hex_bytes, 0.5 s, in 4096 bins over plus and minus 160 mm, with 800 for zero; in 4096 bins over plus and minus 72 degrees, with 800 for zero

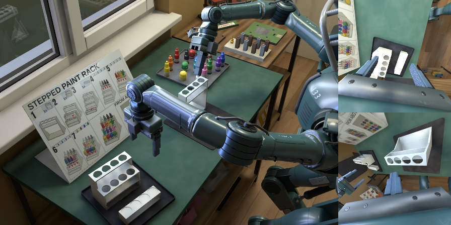R 102 791 1120, -23 80 -55, 61 56 56, 0. L -76 812 781, 0 100 0, 73 0 -68, 86. Base. Camera 1766, 0 66 75, 100 0 0

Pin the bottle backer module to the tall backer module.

800800800800800800FF35FA77F9008028033C237D800800800
